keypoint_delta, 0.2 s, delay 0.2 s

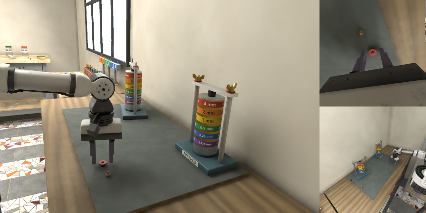R -154 367 602, 0 100 0, -97 0 -23, 39. Base. Camera 1264, 2 30 95, 100 -5 0

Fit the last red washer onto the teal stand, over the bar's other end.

R500506500462500491538500509
